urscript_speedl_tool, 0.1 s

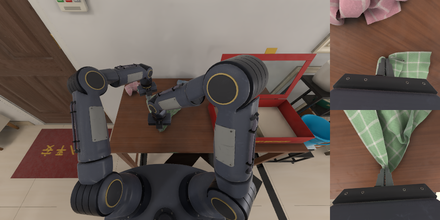R -27 623 320, 0 100 0, 100 0 0, 2. L -108 636 546, 0 100 0, 92 0 40, 1. Base. Head 0 54. Camera 650, 0 81 58, 100 0 0

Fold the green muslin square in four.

speedl(in_tool([-0.001, -0.006, -0.048, 0.00, 0.00, -0.18]), a=5) # right
rq_move(252) # right
speedl(in_tool([-0.006, -0.002, -0.057, -0.01, 0.02, 0.04]), a=5) # left
rq_move(255) # left
set_base([0.000, 0.000, 0.00])
set_head([0.00, 0.00])
